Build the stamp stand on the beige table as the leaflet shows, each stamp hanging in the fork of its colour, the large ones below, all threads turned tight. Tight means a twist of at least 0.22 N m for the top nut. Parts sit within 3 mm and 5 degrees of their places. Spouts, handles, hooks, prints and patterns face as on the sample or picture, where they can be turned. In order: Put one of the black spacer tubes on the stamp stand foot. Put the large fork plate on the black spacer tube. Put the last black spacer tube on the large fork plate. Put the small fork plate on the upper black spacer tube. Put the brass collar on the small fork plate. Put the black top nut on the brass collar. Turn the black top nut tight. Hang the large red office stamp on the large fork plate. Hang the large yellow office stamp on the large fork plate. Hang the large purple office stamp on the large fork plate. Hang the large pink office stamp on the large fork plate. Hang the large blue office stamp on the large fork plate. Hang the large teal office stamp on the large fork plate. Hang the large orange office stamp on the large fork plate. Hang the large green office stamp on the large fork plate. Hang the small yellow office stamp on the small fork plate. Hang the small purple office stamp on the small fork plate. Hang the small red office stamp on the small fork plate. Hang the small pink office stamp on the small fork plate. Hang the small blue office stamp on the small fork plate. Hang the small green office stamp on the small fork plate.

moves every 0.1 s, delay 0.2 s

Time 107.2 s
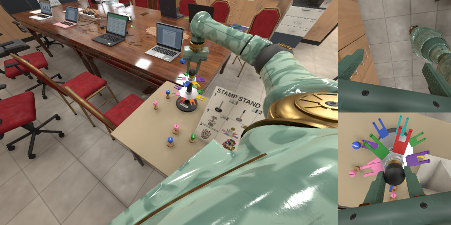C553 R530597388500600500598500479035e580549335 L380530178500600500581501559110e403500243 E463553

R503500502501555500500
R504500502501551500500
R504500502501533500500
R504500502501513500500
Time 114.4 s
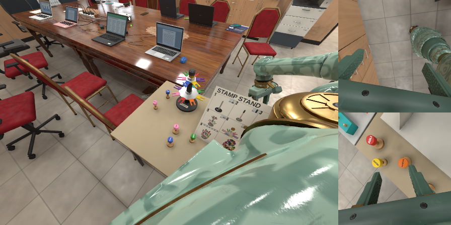C553 R623625347529590468409516461051e615536304 L380530178499600500581501559110e403499242 E463553

R536515482491484503500
R523509489494490502500
R510504495
hold
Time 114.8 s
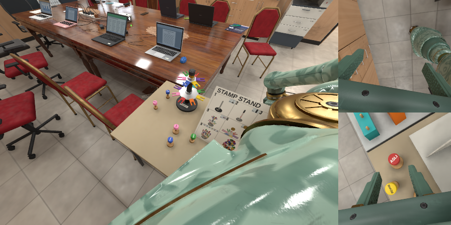C553 R642634337536585462425502434051e614538305 L380530178499600500581501559110e403499242 E463553

hold
hold
R500500500500499500500
R500501499
R499505497500500500500
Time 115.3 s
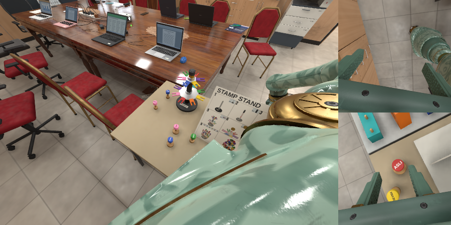C553 R645635336536585462427500432051e614538306 L380530178499600500581501559110e403499242 E463553

R500511494500501500500
R504519491
R508523489
R508519491
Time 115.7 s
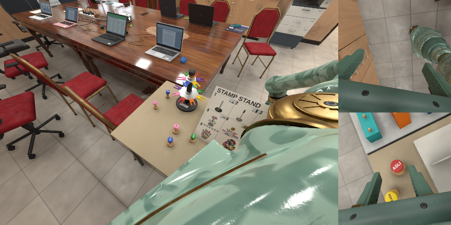C553 R645638335537585462427500431051e613539307 L380530178499600500581501559110e403499242 E463553

R505512495
R502505497
hold
hold
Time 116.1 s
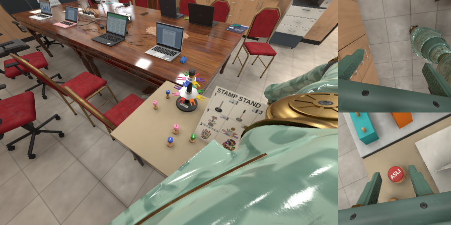C553 R647646331536585461427500432051e610542311 L380530178499600500581501559110e403499242 E463553

R500500500500500500465
hold
hold
hold
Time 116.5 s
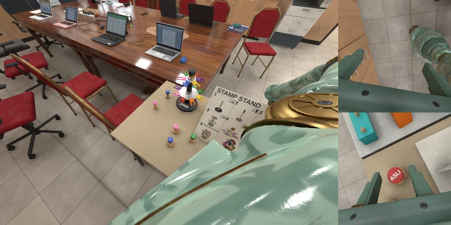C553 R647646331536585461427500432046e610542311 L380530178499600500581501559110e403499242 E463553

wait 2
R500495500
R500489500
R502479502500499500500
R506472507500496500500
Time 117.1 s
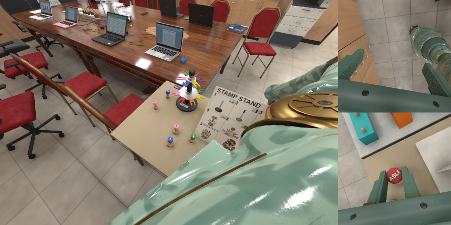C553 R647646331536585461427500432026e611542310 L380530178499600500581501559110e403499242 E463553

R518474519500491500500
R527481530500485500500
R526486538500482500500
R516486539500481499500
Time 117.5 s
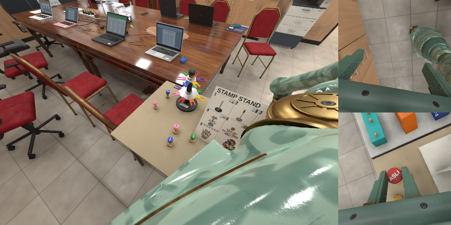C553 R651636335539585464432500427026e614538306 L380530178499600500581501559110e403499243 E463553

R494479532500485499500
R472470523500489499500
R459464519500491500500
R454462517500493500500
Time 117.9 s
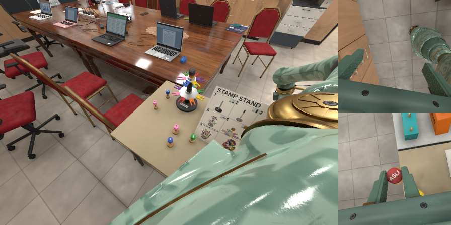C553 R656629349546585474451500413026e612539308 L380529178499600500581501559110e403499242 E463553

R452461517500494500500
R452461517500494500500
R452461517500493500500
R452462517499493500500
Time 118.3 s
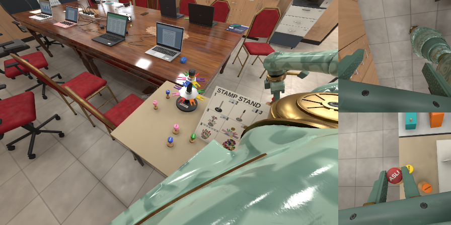C553 R638613357549585480462500408026e616534303 L380530178499600500581501559110e403499242 E463553

R451462517499494500500
R451462517499494500500
R451462516500493500500
R453464515500493500500
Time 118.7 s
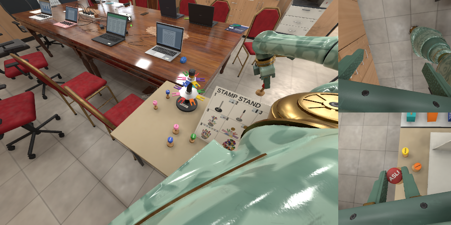C553 R618597365551585485471500404026e614534306 L380530178499600500581501559110e403499242 E463553

R466474511
R482487506499498500500
R490493504
R491493503500498500500
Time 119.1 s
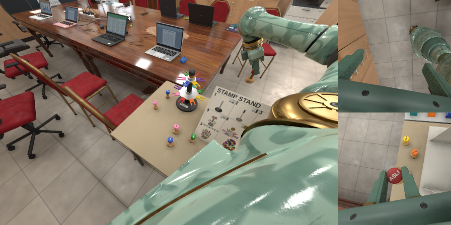C553 R600582371552585490480501402026e609535314 L380530178499600500581501559110e403499242 E463553

R490493502
R490492502500499500500
R490493503500499501500
R491494503
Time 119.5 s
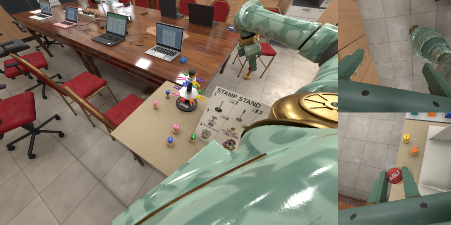C553 R596579372552585491482500402026e606536316 L380530178499600500581501559110e403499242 E463553

R490495502499499500500e495494506 Le501500500
R490493502499498500500e495494507
R481485506500497500500e489484510 Le501500500
R466475511500495500500e479473517 Le501500500
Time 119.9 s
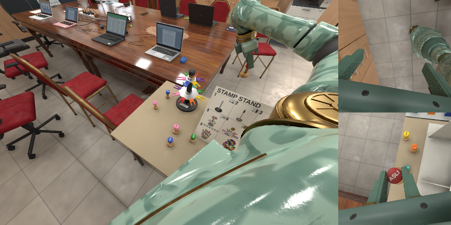C553 R592577374552585491483500401026e604537318 L380530178499600500581501559110e403500242 E463553

R453468512500493500500e472463520
R448472506501491500500e472463517
R449493494501490500500e479480512
R451514483500489500500
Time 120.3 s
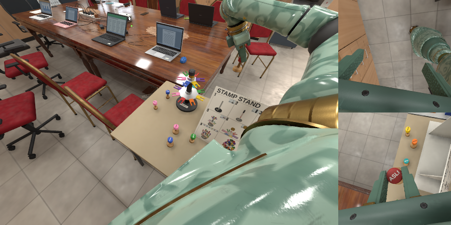C553 R580569377553585494490500400026e597527324 L380530178499600500581501559110e403499242 E463553

R451524478500488501500
R450527476499487501500
R448528475499487501500
R448528474500487501500
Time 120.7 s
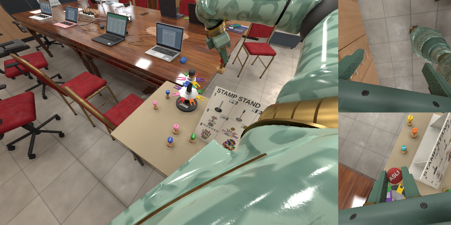C553 R558571372554584504506501400026e589522329 L380530178499600500581501559110e403499242 E463553

R449528474500487501500
R449528474499487501500
R448529474499487501500
R447529474500487501500
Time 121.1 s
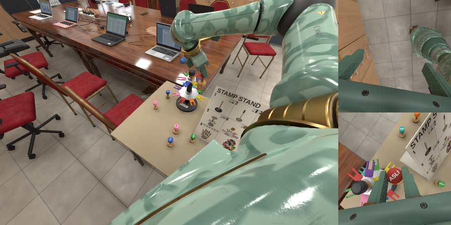C553 R537583362552584514525500403026e577522335 L380530178499600500581501559110e403499242 E463553

R451529477500487501500e458519511
R458532483499485501500e463527508
R473538495499483501500e481535505
R490545510500480502500e502541501
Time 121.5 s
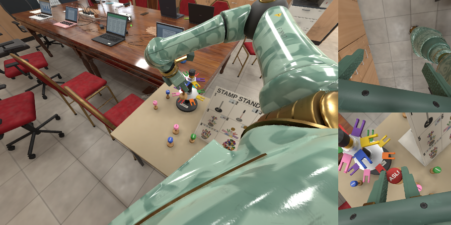C553 R515594352549584523543500410026e558525341 L380530178499600500581501559110e403499242 E463553

R504552521500478501500
R511552527500477501500
R513545524500480501500
R510532518500485501500
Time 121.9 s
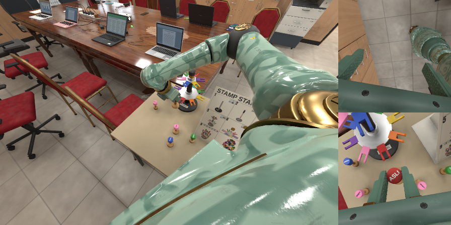C553 R509613355541584535566499425026e555542342 L379530178500600500581501559110e403499243 E463553

R506518511501490501500
R503508505
R502502501500499500500
hold
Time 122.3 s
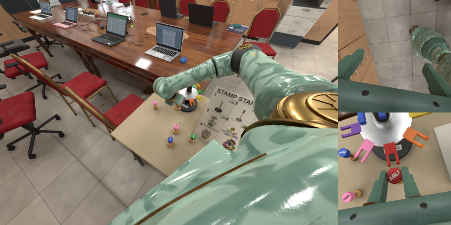C553 R512627363531585543581500441026e562552340 L379530178500600500581501559110e403499242 E463553

hold
R505499505
R509499511
R511500515
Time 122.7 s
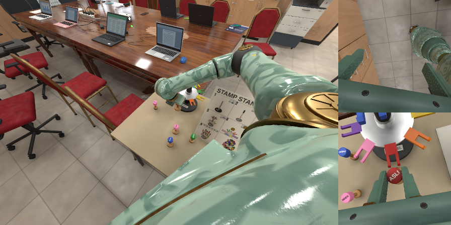C553 R513628363531585543582500442026e563552340 L379530178499600500581501559110e403499242 E463553

R511501515
R509501511
R505502507
R503504504
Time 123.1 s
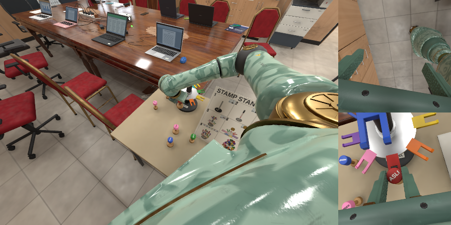C553 R517628369531585543581500442026e566552339 L379530178499600500581501559110e403499242 E463553

R501505501
hold
hold
hold
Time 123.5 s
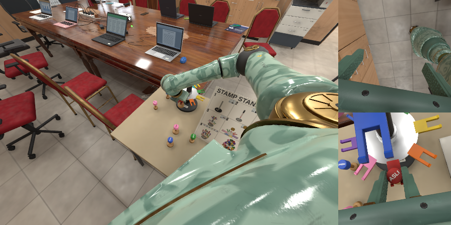C553 R518630371531585543582500442026e567552338 L379530178499600500581501559110e403499242 E463553

R500500500500500500514
hold
hold
hold
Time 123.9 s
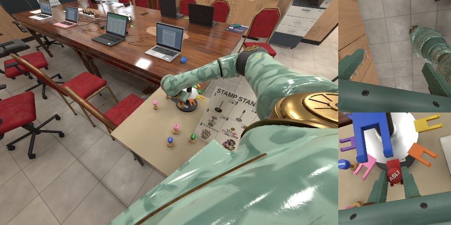C553 R518630371531585543582500442039e567552339 L379530178499600500581501559110e403499243 E463553

R500497498
R499494497
R497488493500501501500
R497482487500503501500
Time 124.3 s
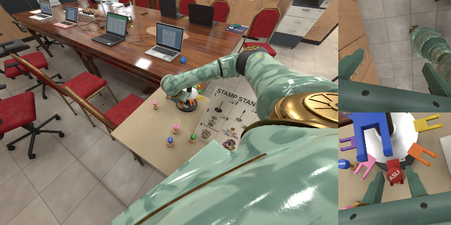C553 R518630370531585543582500442040e567552338 L379530178499600500581501559110e403499242 E463553

R503481478499509504505
R512486467498517508500
R521494458496524511505
R527501454495529512500
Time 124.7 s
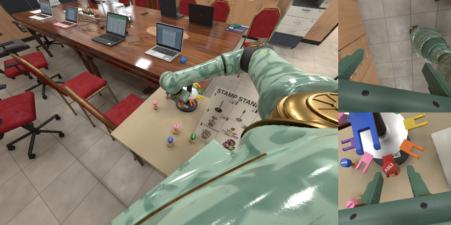C553 R518623363530587540576503435045e569549339 L380530178500600500581501559110e403499242 E463553

R529507452495533512500
R529510451495534510500
R529511451494535509500
R529510451493535507500
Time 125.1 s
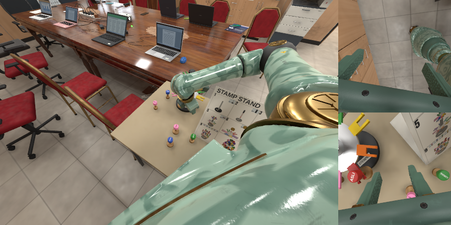C553 R529624344528593522541509409050e580547335 L379530178499600500581501559110e403499243 E463553

R529510451493536505500
R528510451493536503500
R528510451493536502500
R528509452493535500500
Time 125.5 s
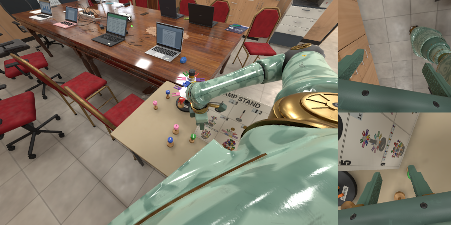C553 R541628324525597500490502401050e593546327 L379530178499600500581501559110e403499242 E463553

R529508452492534498500
R528508452491534496500
R529508452491534494500
R528508452491533492500
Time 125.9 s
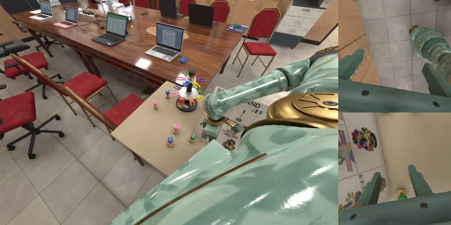C553 R553632303520596478442493419050e604544318 L379530178499600500581501559110e403499243 E463553

R529507452491532491500e516492479 Le500500499
R529506452491530490500
R524504459493524492500
R517502471495516494500
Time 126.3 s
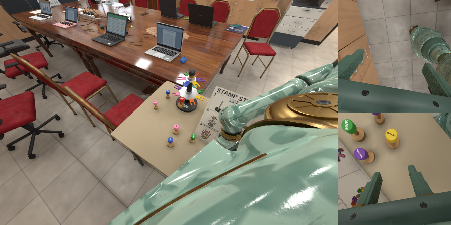C553 R565635283515589458410495456050e612539309 L380530178499600500581501559110e403499242 E463553

R510501484497509496500
R504501493498504498500
hold
hold
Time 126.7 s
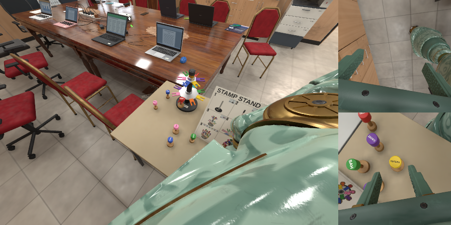C553 R572636272512585449403500477050e615537304 L380530178499600500581501559110e403499242 E463553

hold
hold
hold
R500500501
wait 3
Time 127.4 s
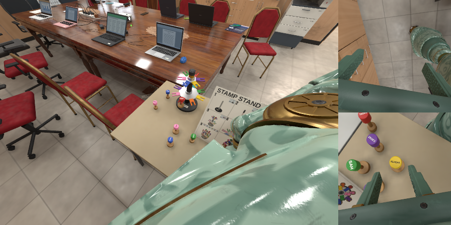C553 R572636272512585448403500477050e615537305 L380530178499600500581501559110e403499242 E463553

R501506495
R502513490
R503520486
R504524484500501500500
R503519487
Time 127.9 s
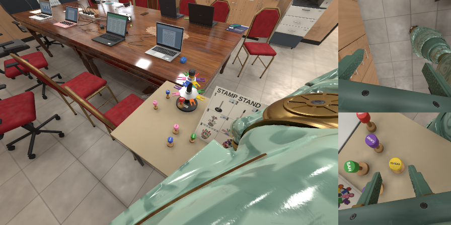C553 R572639270512585448403500477050e614538307 L380530178499600500581501559110e403499242 E463553

R502511492
hold
hold
hold
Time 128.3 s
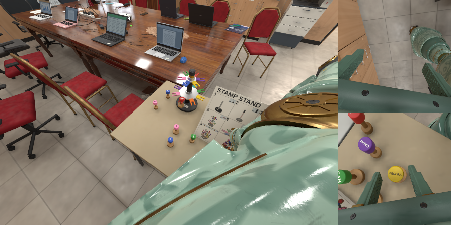C553 R573647265512585448403500478050e609544312 L380530178499600500581501559110e403499242 E463553

R500500500500500500466
hold
hold
R500500500
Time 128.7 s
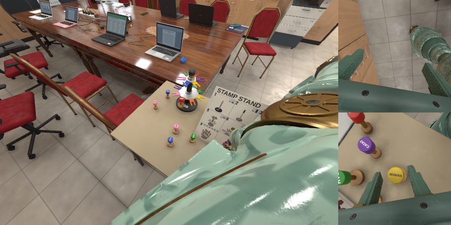C553 R573647265512585448403500478032e609545312 L380530178499600500581501559110e403499242 E463553

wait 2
R500495500
R500489500
R498480502
R495473507501501500500
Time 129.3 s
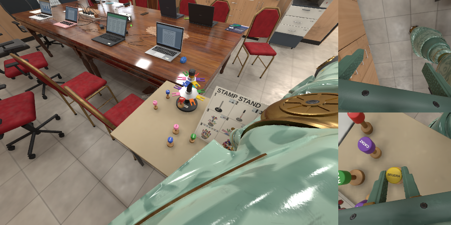C553 R573646265512585448403500478026e610544312 L380530178499600500581501559110e403499242 E463553

R487476519501502500500
R479483532501503500500
R473484543501505499500
R471481549502507499500
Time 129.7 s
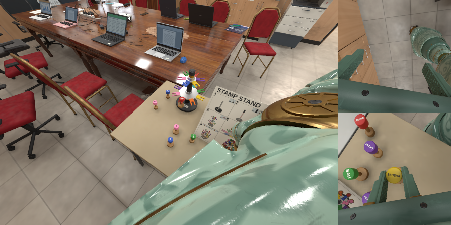C553 R571637269511585449402500479026e614538306 L380530178499600500581501559110e403499243 E463553

R470479550502508500500
R470477551503508500500
R470476551503508499500
R470475552502508499500
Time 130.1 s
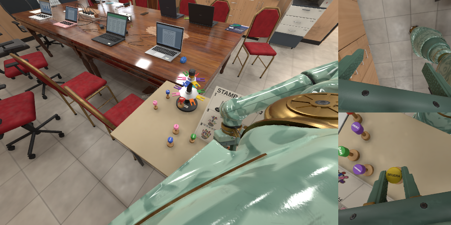C553 R559629288507586450401502488026e613538308 L380530178499600500581501559110e403499242 E463553

R470475551502508500500
R470475551503508500500
R470476551503508499500
R470476551503508499500
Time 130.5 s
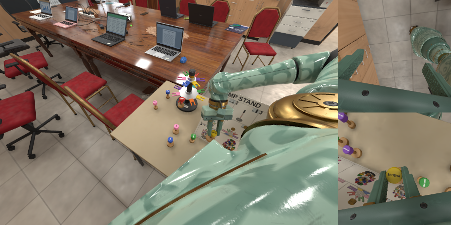C553 R546619310502588452400503500026e608540314 L380530178499600500581501559110e403499242 E463553

R470476551503508500500
R472476550503508500500
R479479548503510500500
R490483547503513500500
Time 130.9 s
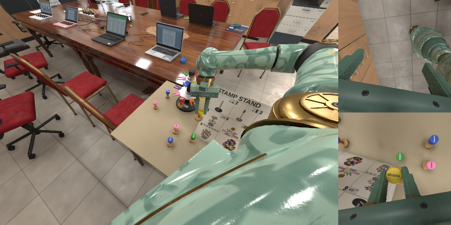C553 R534608332498590456401503511026e598542324 L380530178499600500581501559110e403499242 E463553

R511493542504520500500
R531501538504526500500
R546507534504530501500
R551509533503531502500
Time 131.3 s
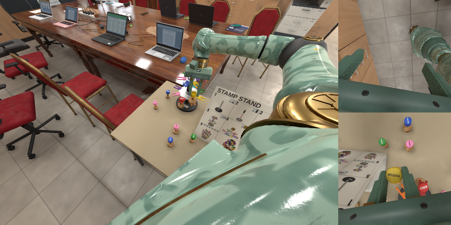C553 R530601351490591461405503531026e593542328 L380530178500600500581501559110e403499242 E463553

R552510532502532503500
R548511530500532504500
R537519523499531505500
R522529513498529505500
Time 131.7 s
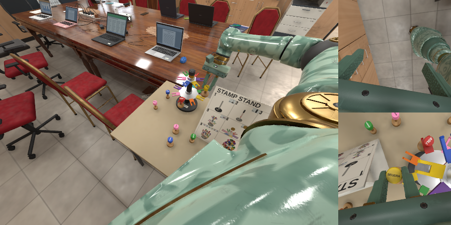C553 R549605366471592472428499570026e602540320 L380530178499600500581501559110e403499242 E463553

R503540501497527506500
R489545492496525506500
R487538490497519505500
R490525492498512503500
